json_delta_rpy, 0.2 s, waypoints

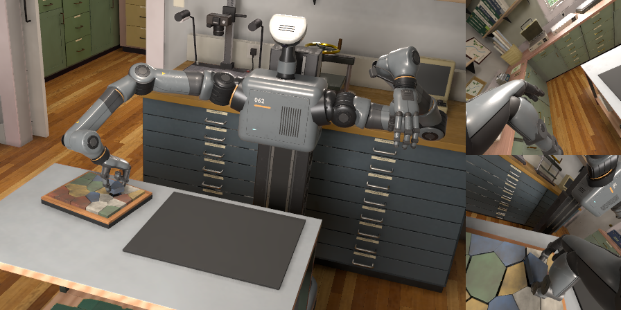R 443 -459 62, -2 1 -100, -79 61 2, 27, tips 17 16 123, 26 73 125, 6 45 64, -14 43 56. L 371 401 384, 0 0 -100, -96 -29 0, 96, tips 17 13 122, 29 -106 123, 6 -107 125, -18 -107 121. Base. Camera 1947 373 990, -87 -25 -42, -30 95 6

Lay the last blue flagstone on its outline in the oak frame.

{"right": {"position": {"x": 0.1, "y": 0.4, "z": -7.4}, "rotation": {"roll": -1.1, "pitch": -0.1, "yaw": -1.5}, "grip": 0.13, "thumb": {"thumb_x": 0.9, "thumb_y": 7.6, "thumb_z": -0.8}, "index": {"index_x": -1.0, "index_y": -9.2, "index_z": -2.1}, "middle": {"middle_x": 0.0, "middle_y": 0.1, "middle_z": 0.0}, "ring": {"ring_x": 0.1, "ring_y": 0.0, "ring_z": -0.1}}, "left": {"position": {"x": 0.0, "y": 0.7, "z": -0.1}}}
